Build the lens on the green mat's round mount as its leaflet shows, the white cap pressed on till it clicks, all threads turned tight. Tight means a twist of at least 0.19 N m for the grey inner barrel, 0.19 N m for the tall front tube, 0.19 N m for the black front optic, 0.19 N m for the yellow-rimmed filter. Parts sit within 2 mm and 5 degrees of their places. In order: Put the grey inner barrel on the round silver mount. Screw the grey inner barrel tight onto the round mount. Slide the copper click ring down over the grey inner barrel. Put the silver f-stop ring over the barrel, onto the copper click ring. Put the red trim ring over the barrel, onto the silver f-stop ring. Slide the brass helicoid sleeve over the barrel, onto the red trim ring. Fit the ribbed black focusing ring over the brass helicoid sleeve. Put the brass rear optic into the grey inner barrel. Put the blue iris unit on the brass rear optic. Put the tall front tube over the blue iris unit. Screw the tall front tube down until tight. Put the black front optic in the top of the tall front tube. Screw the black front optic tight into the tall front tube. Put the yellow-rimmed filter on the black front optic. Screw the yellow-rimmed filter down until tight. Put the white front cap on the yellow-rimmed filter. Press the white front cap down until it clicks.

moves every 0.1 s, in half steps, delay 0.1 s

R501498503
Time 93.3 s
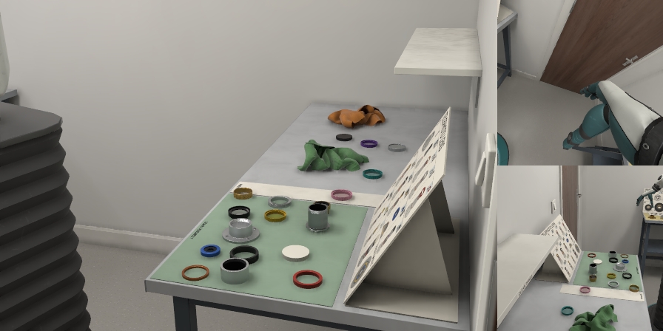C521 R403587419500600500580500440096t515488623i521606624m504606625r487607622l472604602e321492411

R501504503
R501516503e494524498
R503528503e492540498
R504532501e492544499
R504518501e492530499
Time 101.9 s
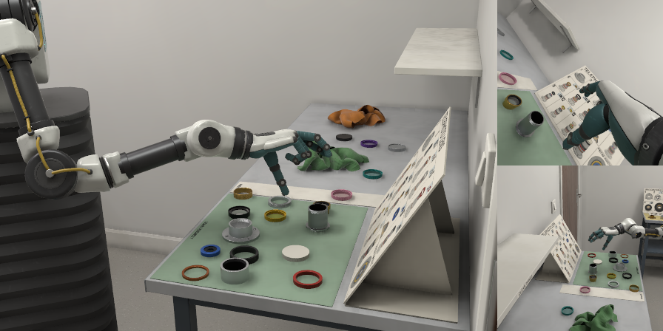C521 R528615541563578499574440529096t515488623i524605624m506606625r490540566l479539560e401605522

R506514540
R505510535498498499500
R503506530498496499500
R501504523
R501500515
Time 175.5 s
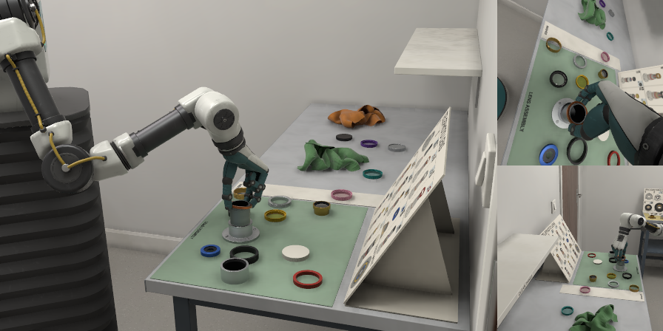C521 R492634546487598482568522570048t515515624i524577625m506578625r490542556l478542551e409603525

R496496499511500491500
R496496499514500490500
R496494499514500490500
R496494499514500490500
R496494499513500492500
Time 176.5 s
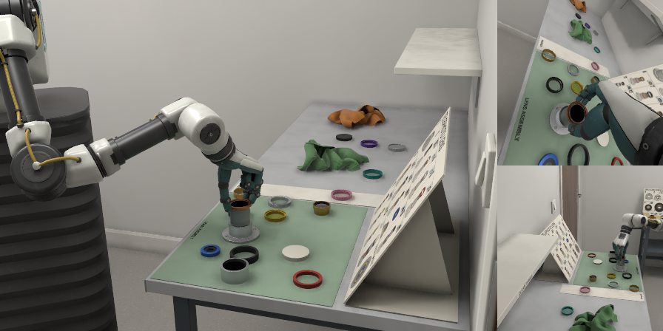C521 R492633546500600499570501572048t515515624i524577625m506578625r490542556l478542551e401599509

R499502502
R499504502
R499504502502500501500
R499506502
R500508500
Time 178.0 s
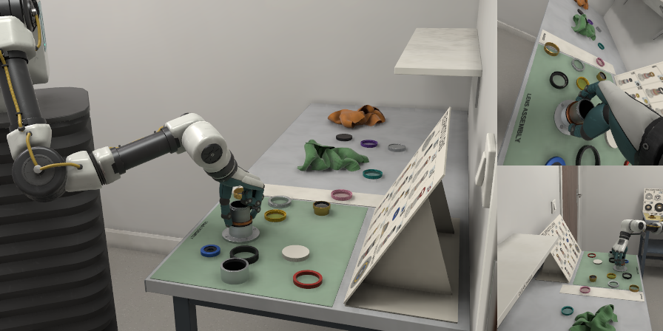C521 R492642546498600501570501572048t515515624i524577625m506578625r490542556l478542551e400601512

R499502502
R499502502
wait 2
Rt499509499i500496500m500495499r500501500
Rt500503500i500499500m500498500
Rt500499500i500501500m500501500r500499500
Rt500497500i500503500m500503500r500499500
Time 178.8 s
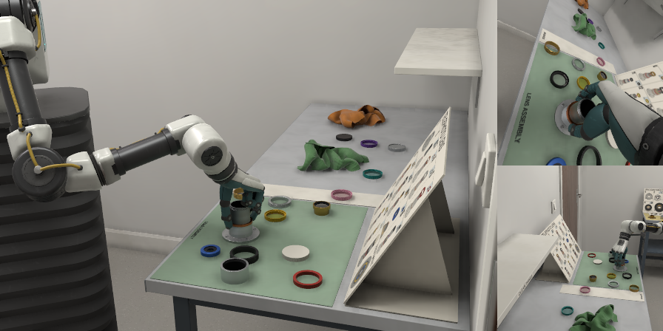C521 R492643546498600501570500572050t515513625i524578626m506579626r490542556l478542551e400601513

Rt500495500i500505500m500505500
Rt500491500i500510500m500509500r500499504l500498504
Rt500494500m500507500l500499503
Ri500505500r500499510l501498506
Rr500500509l500500503
Rr500500508l500500503
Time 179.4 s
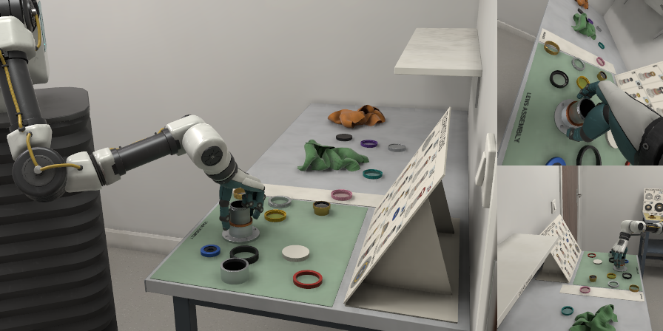C521 R492643546498600501570501572067t515505625i524588626m506588626r490540560l478540554e400601513

R497498503r499500507l500500502
R496484505r499501507
R498464506l501499502
R502438507
R506422513501502498500r501500497
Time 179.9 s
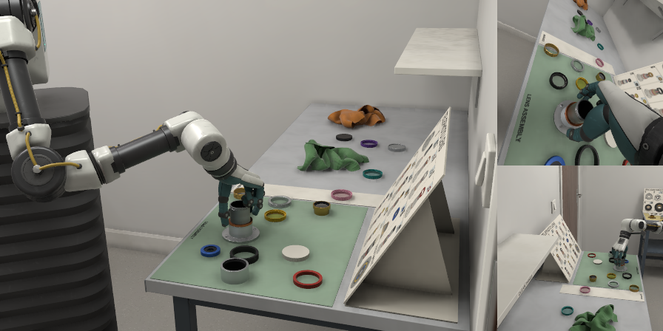C521 R492640546498600501570501572068t515505625i524588626m506588625r489540571l478540559e400600511

R519438544502506492500r501500495
R536466577503512484500
R545494596504518480500
R547506597507520477500
R545516596509522473500
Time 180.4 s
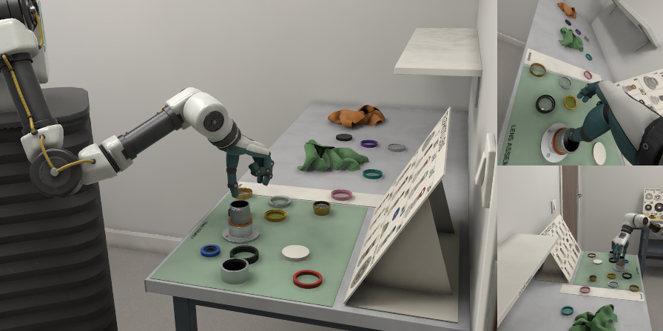C521 R499628559508600503575492566068t515505625i524588626m506588625r490541566l479539559e404606526

R544524592509522473500
R541534587510518476500
R536540577509516478500
R524546556506512483500
R514544534503508490500
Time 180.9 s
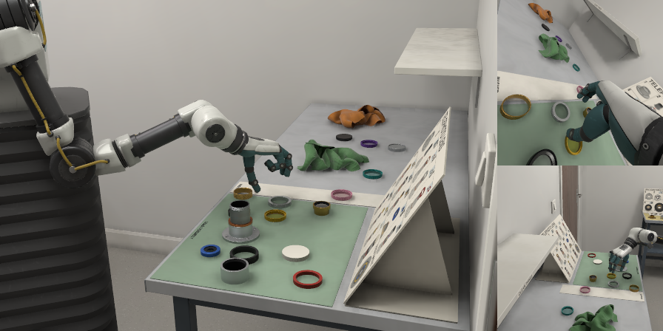C521 R511635583529595509581471550068t515505625i524588626m506588625r490541566l479539559e401610556

R506526514502504494500
R501508504
hold
hold
R505502504496500511500
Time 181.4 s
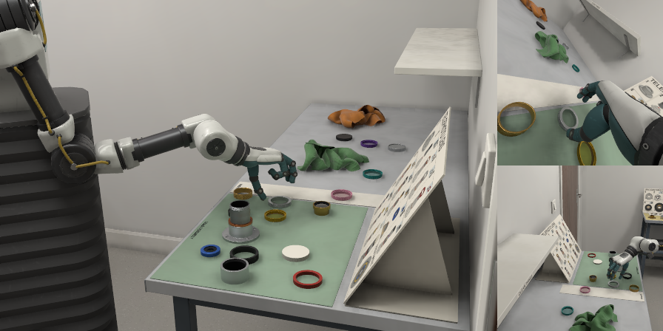C521 R514642587534594509582466547068t515505625i524588626m506588625r490541566l479539559e400610561

R511506504495500523500
R515510505492500533500
R511516504490500539500
R508518502490500537500
R504520501491500527500
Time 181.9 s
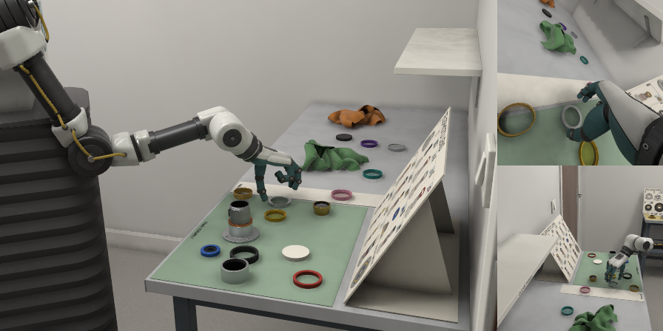C521 R515645588513599504587487548068t515505625i524588626m506588625r490541566l479539559e411606563

R499520502495500515500
R497518501
R497510501
hold
hold
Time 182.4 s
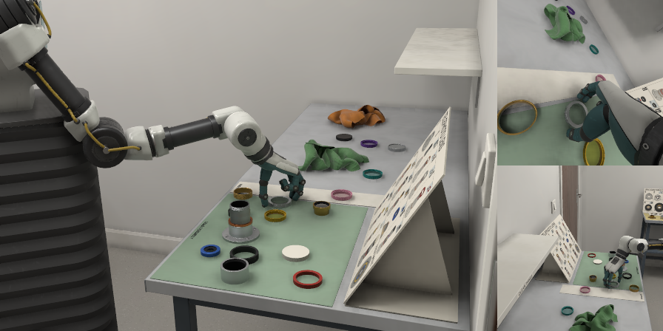C521 R516650588500600500588500548067t515505625i524588626m506587625r490541566l479539559e417603565

Rt500504500i500496500m500495500
hold
Rt500504500
Rt500504500i500496500m500495500
Ri500496500m500495500
Rt500504500i499496500m500500501
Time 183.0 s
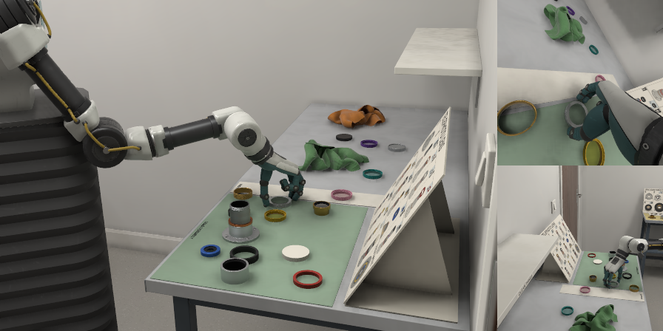C521 R516650588500600500588500548061t515509625i524584626m506585625r490541566l479539559e417603565

Rt500504500i500495500m500501500
Rt500504500i500495500
Rt500501500i500499500m500499500
Rt500505500i499498500m500496500r500500499l500500499
Rt500510499i499496499m500494499r500500497l500500497
hold
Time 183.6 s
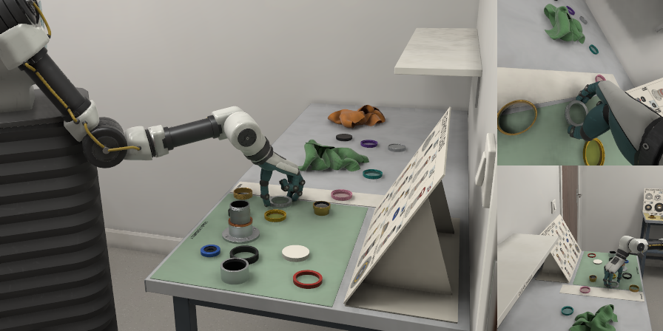C521 R516650588500600500588500548056t515511625i524580626m506584625r490541566l479539559e417603565

R496494501t501511499i499493499m500496500r500500497
R497480501r500500497l501501498
R495458496m500496500l501501498
R490440484r499500497l501501498
R477432465r499500497l500500498
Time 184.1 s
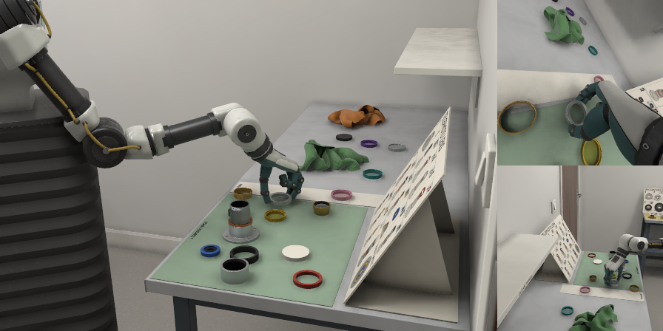C521 R515646587500600500588500548052t515513624i523580625m506581625r491541562l479540555e417603565

R467434445
R457442430r500501497l500500498
R454454422500502500500
R451464417
R450472415r500501498l500501499
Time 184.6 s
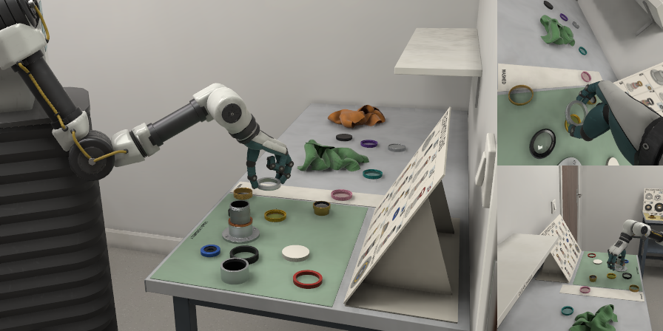C521 R507632572500600500588500548052t515513624i523580625m506581625r490541558l479540552e411607552

R450478415
R452484420
R459490432
R468498450
R479502468
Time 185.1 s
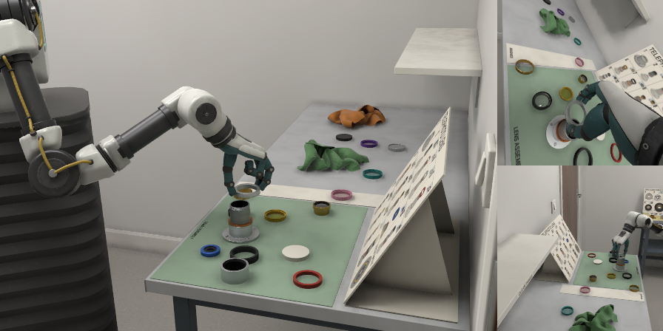C521 R495627551500600500588500547052t515513624i523580625m506581625r490542556l478541551e401605521

R490506486
R497506497
hold
hold
hold
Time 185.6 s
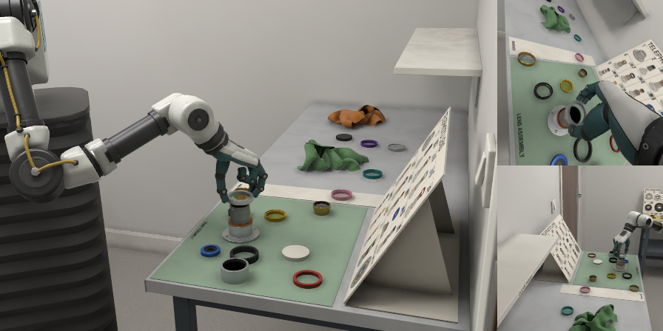C521 R492629546500600500588500547052t515513624i523580625m506581625r490542556l478541551e398602513

R497500501497502497500
R495502503494502494500
R495504503
R497504503
hold
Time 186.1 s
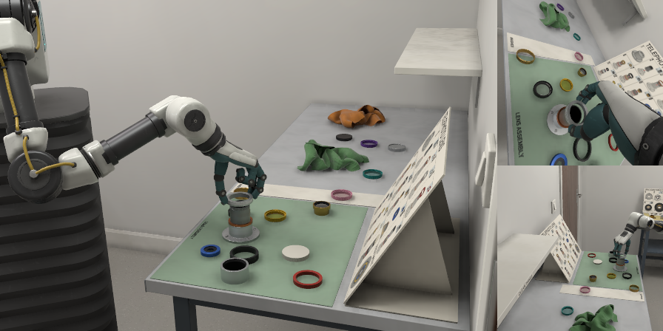C521 R492630546503600497588499547052t515513624i523580625m506581625r490542556l478541551e396603515

hold
hold
R499498502499500497500
R499500504
R497504503
R499504502
